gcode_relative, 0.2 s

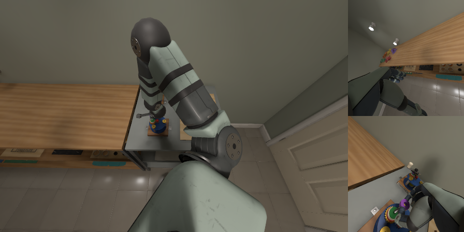R 449 -306 150, 19 18 -97, 67 -74 0, 9, tips 15 23 91, 15 54 92, 5 37 57, -8 35 50. L 512 279 421, 0 0 -100, -100 0 0, 81, tips 13 10 103, 18 -89 104, 3 -89 105, -11 -90 102. Base. Head -54 55. Camera 97 -56 733, 33 -46 -82, -81 -59 0

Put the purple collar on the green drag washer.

T1 G91 G1 X0.3 Y2.2 Z-4.9 A0.0 B0.0 C0.0 S6.0
